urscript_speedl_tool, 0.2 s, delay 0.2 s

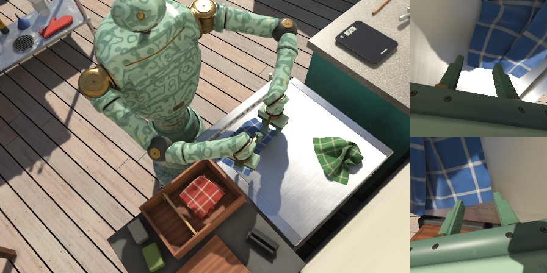R 34 1131 488, 5 99 10, 87 0 -50, 50. L 150 1139 645, 0 100 0, -76 -1 65, 50. Base. Camera 1177, -9 87 48, 99 10 0

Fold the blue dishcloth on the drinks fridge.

speedl(in_tool([-0.001, 0.002, 0.005, 0.01, -0.01, 0.00]), a=5) # right
rq_move(138) # right
speedl(in_tool([0.000, 0.001, 0.006, 0.00, 0.00, 0.00]), a=5) # left
rq_move(139) # left
set_base([0.000, 0.000, 0.00])
